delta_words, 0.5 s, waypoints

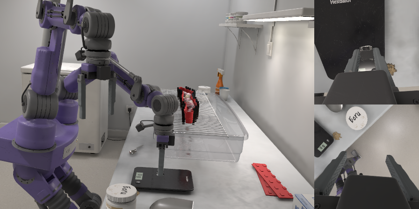R -154 248 930, 0 100 0, -76 0 -65, 80. L 40 497 1119, 0 100 0, -3 0 -100, 27. Camera 561, 1 23 97, 100 -6 0

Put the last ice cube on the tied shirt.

R left 1 L right 10 up 110 away 30 ccw 1 close 10
